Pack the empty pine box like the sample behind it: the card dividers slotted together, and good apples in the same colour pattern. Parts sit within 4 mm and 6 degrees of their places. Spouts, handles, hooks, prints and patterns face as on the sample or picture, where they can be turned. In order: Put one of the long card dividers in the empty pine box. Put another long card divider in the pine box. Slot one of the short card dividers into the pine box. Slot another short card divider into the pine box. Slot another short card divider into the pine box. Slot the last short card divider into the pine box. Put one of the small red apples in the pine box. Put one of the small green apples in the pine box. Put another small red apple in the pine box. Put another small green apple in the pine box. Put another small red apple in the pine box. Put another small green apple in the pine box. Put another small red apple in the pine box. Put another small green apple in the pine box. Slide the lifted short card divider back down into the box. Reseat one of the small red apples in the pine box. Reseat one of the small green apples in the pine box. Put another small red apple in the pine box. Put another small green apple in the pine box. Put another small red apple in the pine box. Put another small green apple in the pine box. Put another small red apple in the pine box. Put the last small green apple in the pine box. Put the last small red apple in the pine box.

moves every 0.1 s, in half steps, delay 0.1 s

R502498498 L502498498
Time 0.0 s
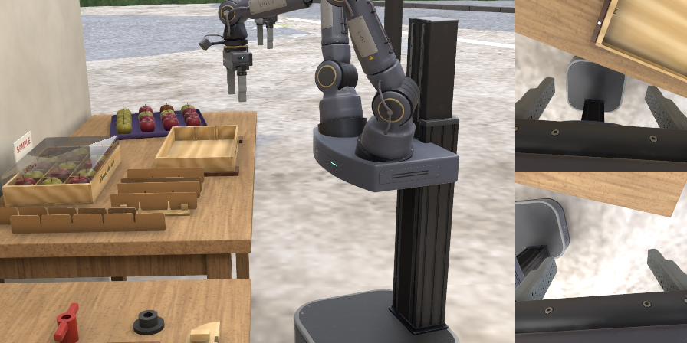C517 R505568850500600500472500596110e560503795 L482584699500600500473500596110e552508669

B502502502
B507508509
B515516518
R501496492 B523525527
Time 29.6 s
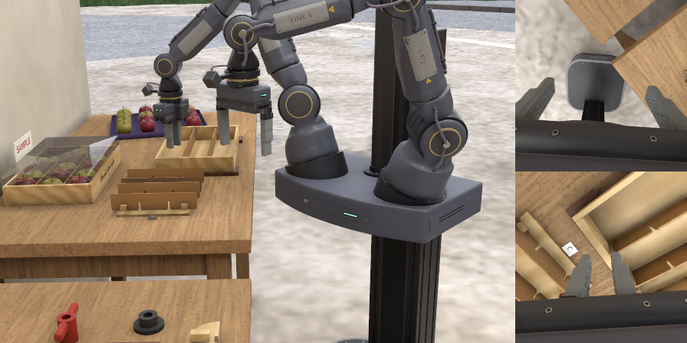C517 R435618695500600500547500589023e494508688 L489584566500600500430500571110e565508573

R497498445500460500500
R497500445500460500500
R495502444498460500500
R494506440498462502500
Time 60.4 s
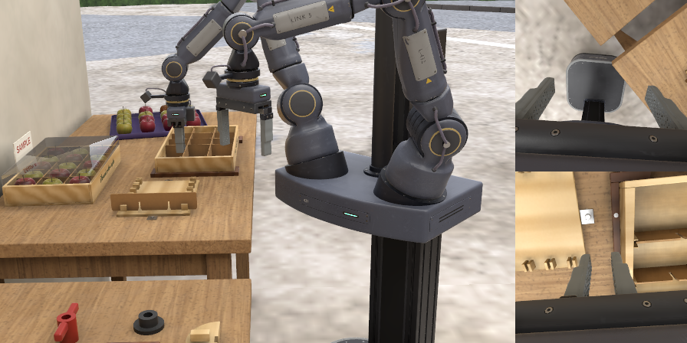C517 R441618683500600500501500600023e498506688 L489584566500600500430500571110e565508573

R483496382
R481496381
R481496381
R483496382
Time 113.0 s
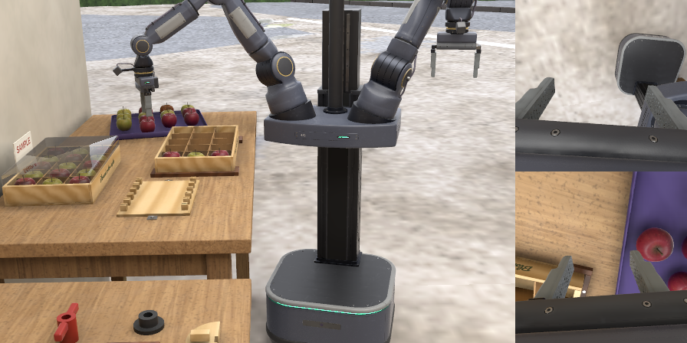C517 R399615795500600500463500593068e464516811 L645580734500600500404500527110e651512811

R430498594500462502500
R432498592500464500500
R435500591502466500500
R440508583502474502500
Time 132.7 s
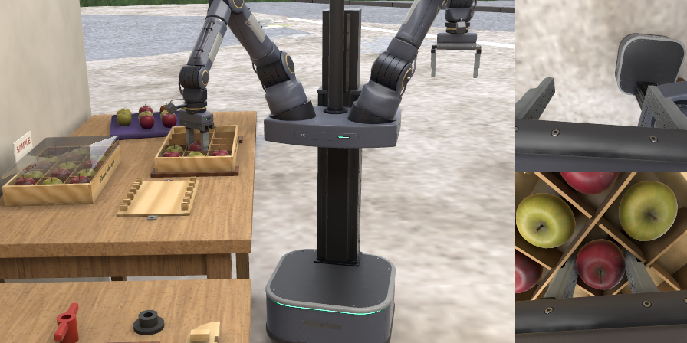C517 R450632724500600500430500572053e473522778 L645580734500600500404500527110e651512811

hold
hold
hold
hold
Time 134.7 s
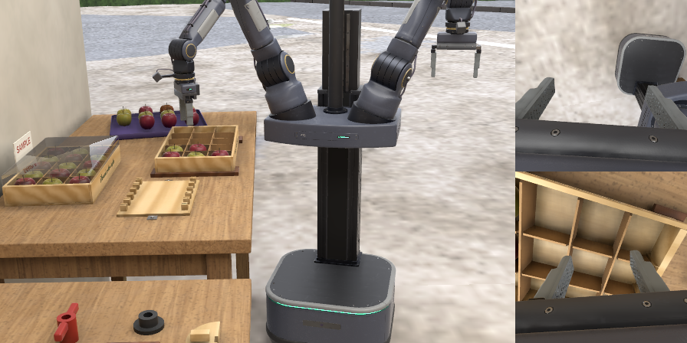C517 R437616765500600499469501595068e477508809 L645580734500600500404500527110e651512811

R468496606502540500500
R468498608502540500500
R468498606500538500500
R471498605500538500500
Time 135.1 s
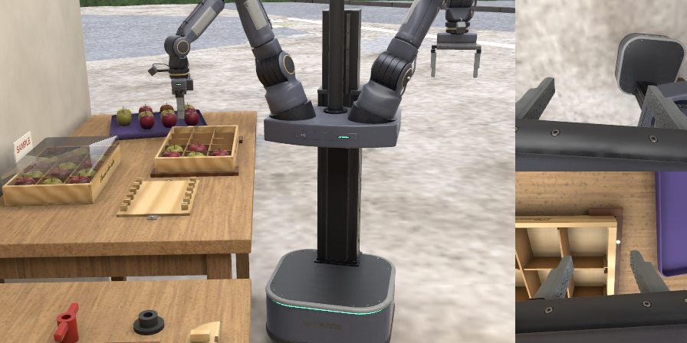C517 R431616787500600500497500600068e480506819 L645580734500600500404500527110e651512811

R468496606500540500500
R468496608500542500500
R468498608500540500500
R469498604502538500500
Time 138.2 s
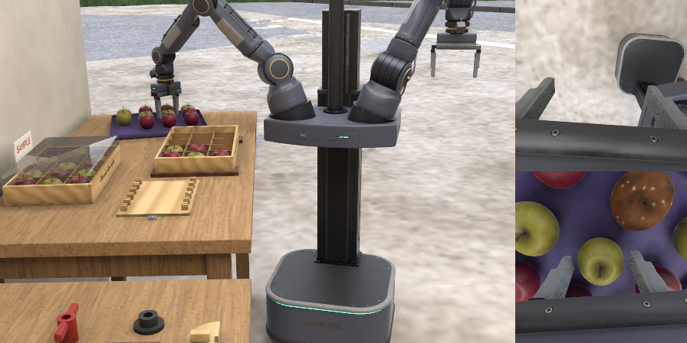C517 R410633857500600500572500569068e454523819 L644580734500600500404500527110e651512811

hold
R502498500500500500480
hold
hold
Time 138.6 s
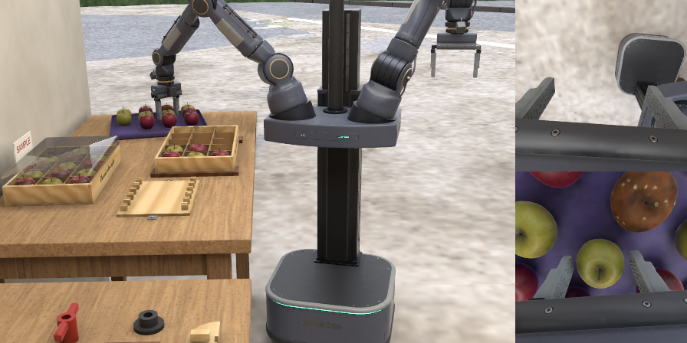C517 R410634857500600500572500569068e454523819 L645580734500600500404500527110e651512811

hold
hold
hold
R500498500500500500495
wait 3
R502476500
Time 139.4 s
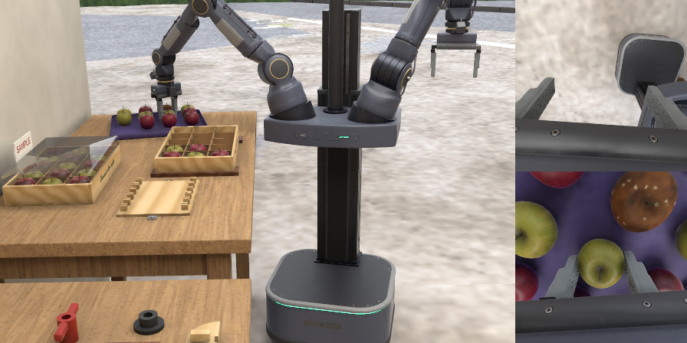C517 R410634857500600500572500569052e454523819 L644580734500600500404500527110e651512811

R502452500
R503428494
R507422483
R520430455
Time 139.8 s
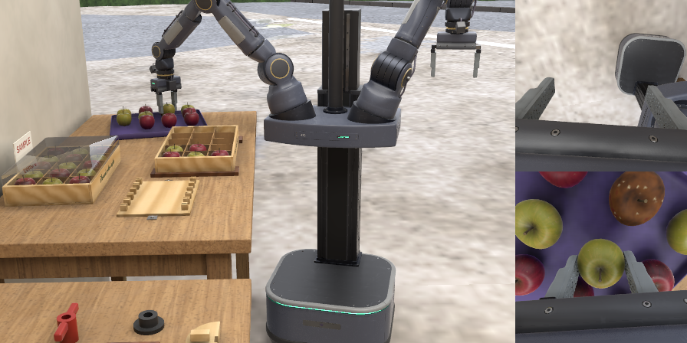C517 R410626856500600500572500569052e459519819 L644580734500600500404500527110e651512811

R535450425
R544472404
R546484394
R546494394
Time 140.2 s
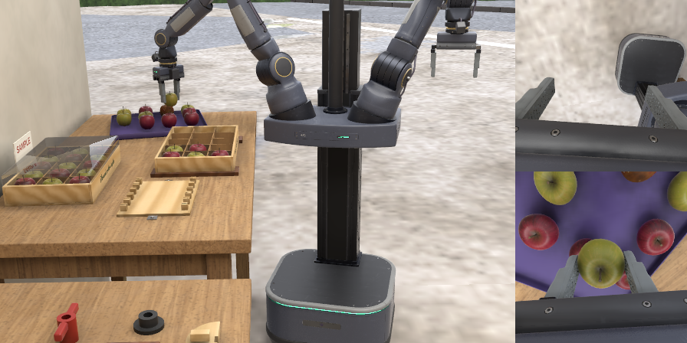C517 R416615843500600501572500569052e474509820 L645580734500600500404500527110e651512811

R546496392498500500500
R548498394
R548498390
R548496390
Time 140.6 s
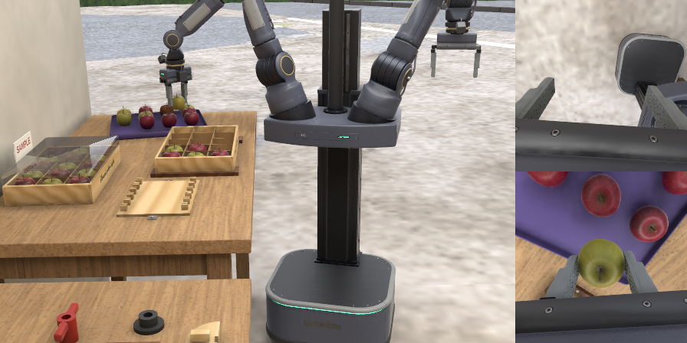C517 R425614822500600500572500570052e484505828 L645580734500600500404500527110e651512811

R546496394
R548496392
R548498394
R546496394
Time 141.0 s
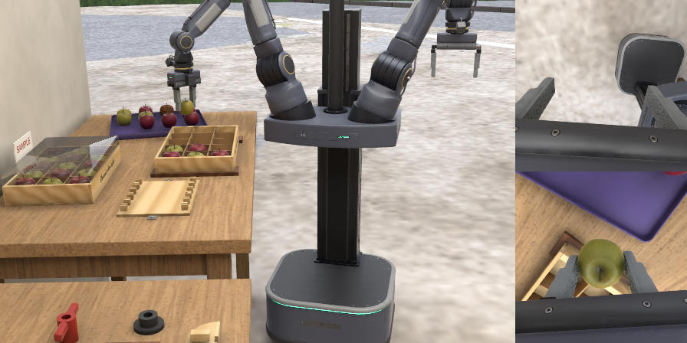C517 R435614799500600500572500570052e486504830 L645580734500600500404500527110e651512811

R546496392
R546496394
R548498394
R548498394
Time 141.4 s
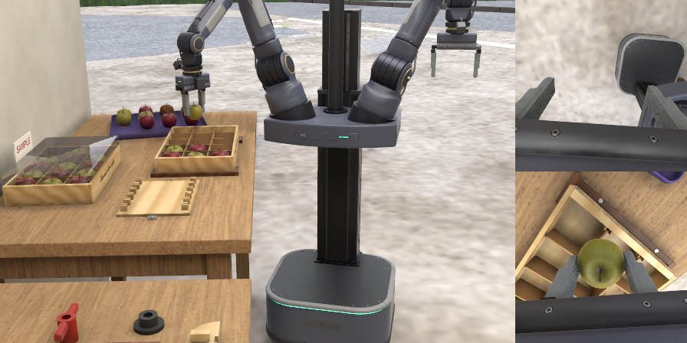C517 R444613777500600500572500569052e483505823 L645580734500600500404500527110e651512811

R548496392
R546496392
R546496394
R546498394
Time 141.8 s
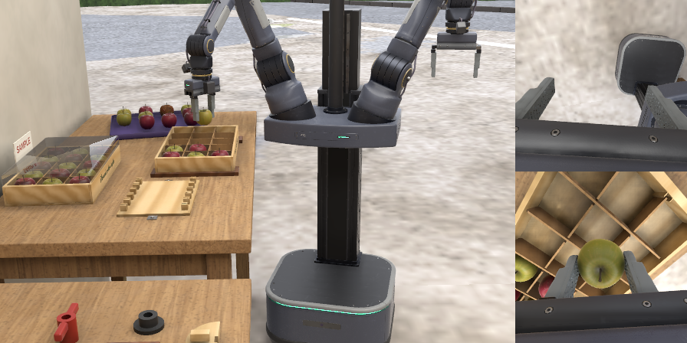C517 R453613758500600500572500569052e481506811 L645580734500600500404500527110e651512811

R545500396
R544506402e502522425
R541514409
R529534434
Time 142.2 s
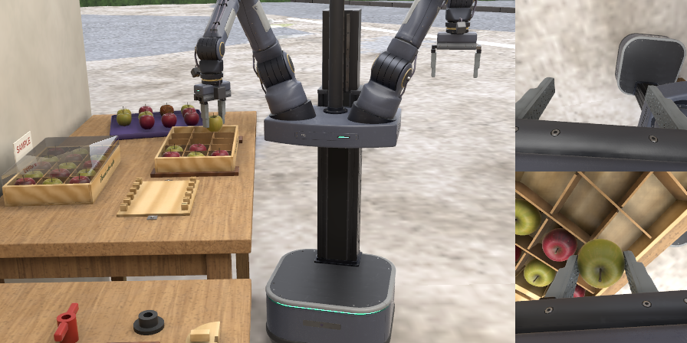C517 R462613736500600500572500569052e482510795 L645580734500600500404500527110e651512811

R520548455
R510552477
R503542494
R500524502
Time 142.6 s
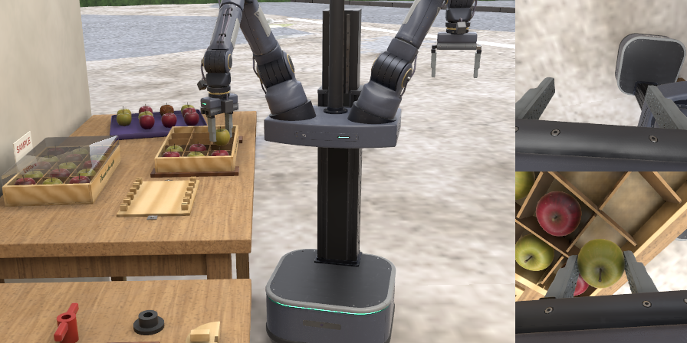C517 R468621723500600500572500569052e482515783 L645580733500600500404500527110e651512811

hold
hold
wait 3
R499500504
hold
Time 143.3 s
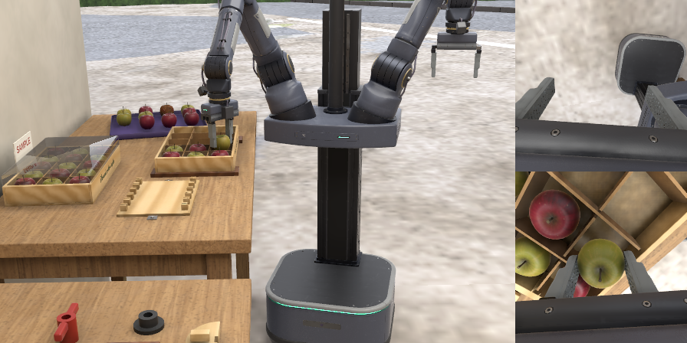C517 R468625723500600500572500569052e482516781 L645580734500600500404500527110e651512811

hold
R498498502
hold
hold
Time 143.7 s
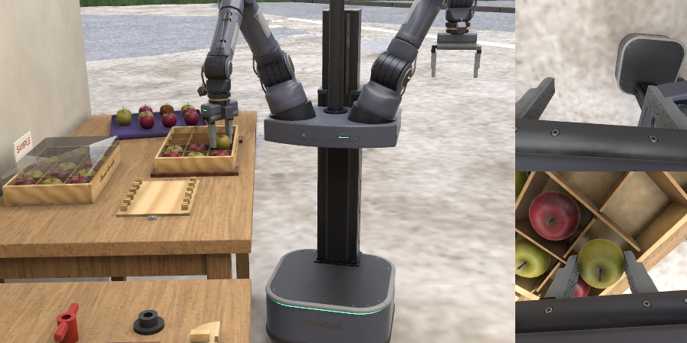C517 R468625723500600500572500569052e482516781 L645580734500600500404500527110e651512811

R501502504
R501508504
R499512504
R500512502
R500510502
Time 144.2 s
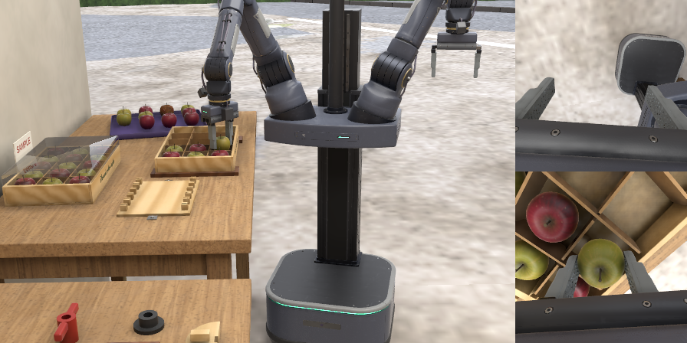C517 R468627723500600500572500569052e481517781 L645580734500600500404500527110e651512811

R500510502
R499510504
R500510502
R500510502
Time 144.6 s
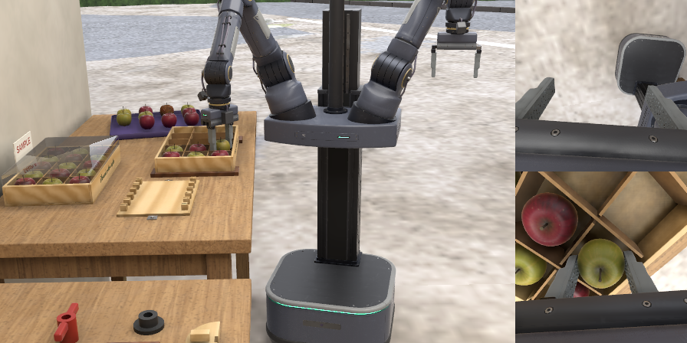C517 R468629723500600500572500569052e481517779 L645580734500600500404500527110e651512811

R500510502
R500510502
R500510502
R502510502500500500510
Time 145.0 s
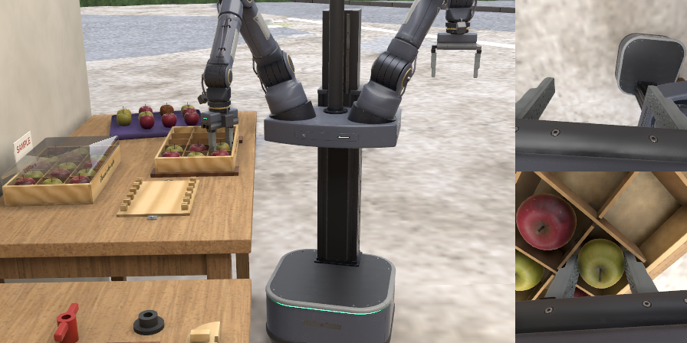C517 R468632724500600500572500569052e481518778 L645580734500600500404500527110e651512811

R502506502500500500503
hold
R500500502
hold
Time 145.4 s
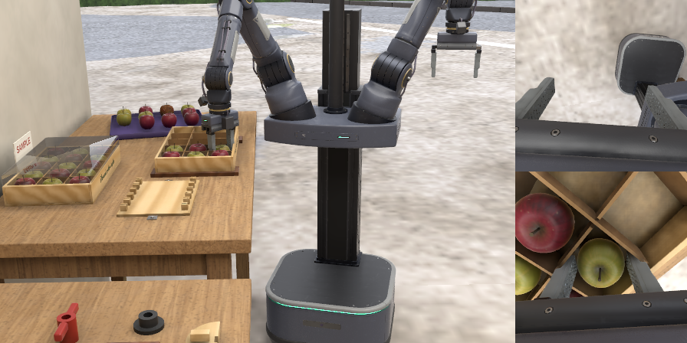C517 R468633723500600500572500569060e481519777 L645580734500600500404500527110e651512811

hold
hold
hold
hold
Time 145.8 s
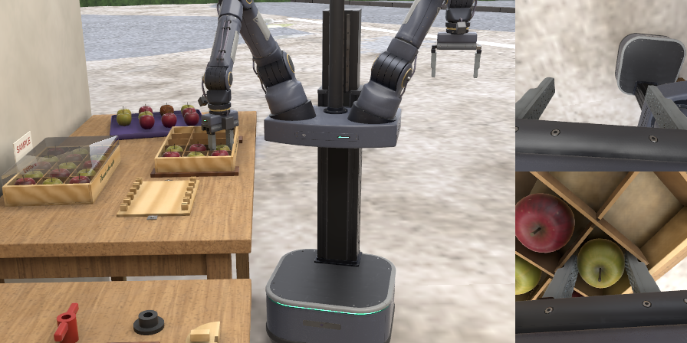C517 R468633724500600500572500569056e481519777 L645580734500600500404500527110e651512811

hold
R500496502
R500476502
R499450506
R493432517
R484430536
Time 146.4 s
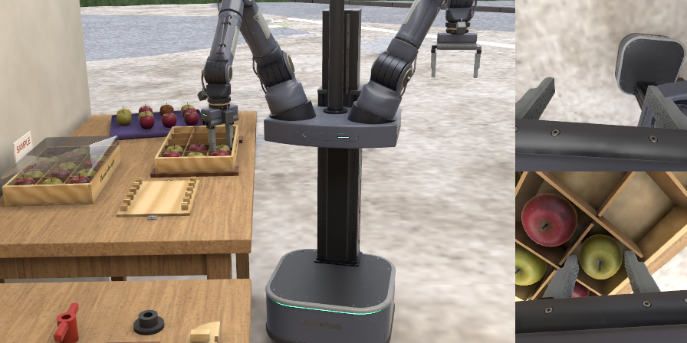C517 R468627724500600500572500569055e481517780 L645580733500600500404500527110e651512811

R469448566500502500500
R457466592500504500513
R450482607500506500500
R450490609500508500500
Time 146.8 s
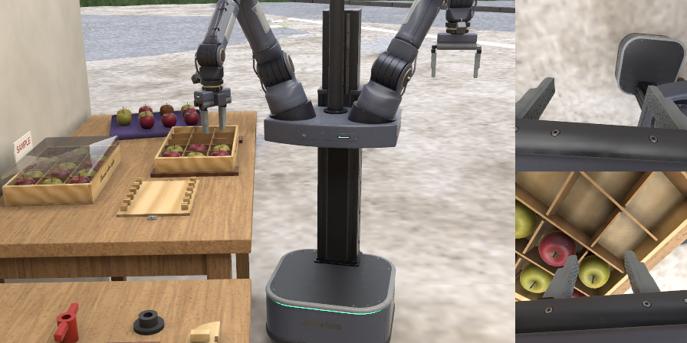C517 R461617738500600500573500568055e481510794 L645580734500600500404500527110e651512811

R450496609500508500500
R447496611502508500500
R447496611502508500500
R447496611500508500500
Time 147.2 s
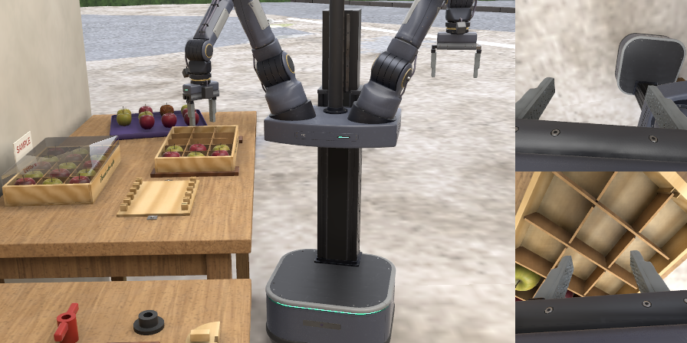C517 R450616760500600500577500564068e480507810 L645580734500600500404500527110e651512811

R449496611500508500500
R450496609500508500500
R450496609502508500500
R448498609502508500500
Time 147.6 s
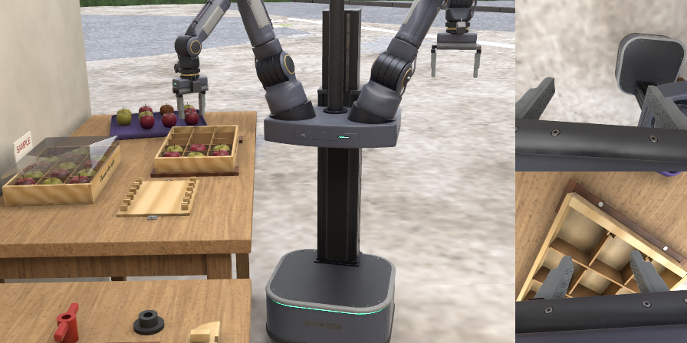C517 R440616783500600499580501559068e482505822 L645580734500600500404500527110e651512811

R448496609502508500500
R450496607500508500500
R450496607500508500500
R447498611500508500500
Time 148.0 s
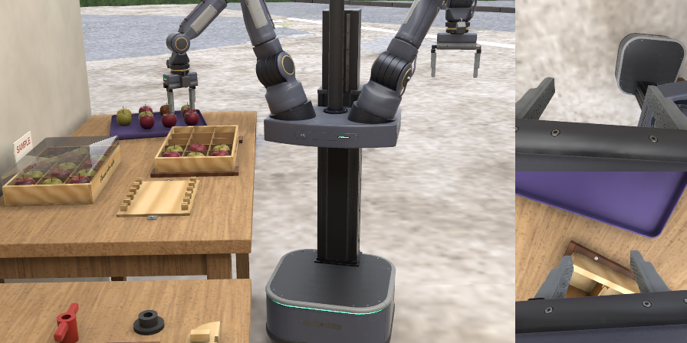C517 R429615805500600499584500555068e484505827 L645580734500600500404500527110e651512811

R448498607502508500500
R450500605502508500500
R454506598502506500500
R459514589500504500500
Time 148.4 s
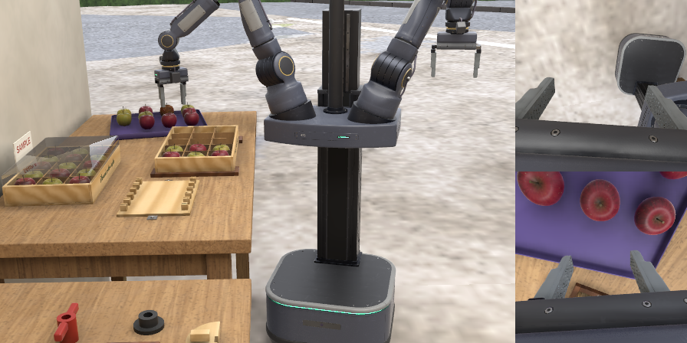C517 R419615826500600500587500550068e480506823 L645580734500600500404500527110e651512811

R470522562
R484526536
R493518517
hold
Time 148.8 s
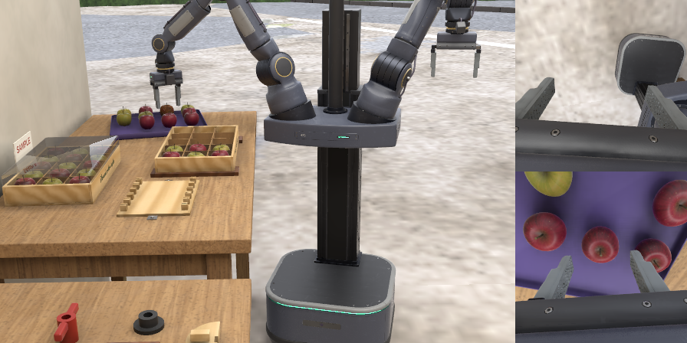C517 R413620838501600499587500549068e471511819 L645580734500600500404500527110e651512811

hold
hold
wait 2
R503500496
hold
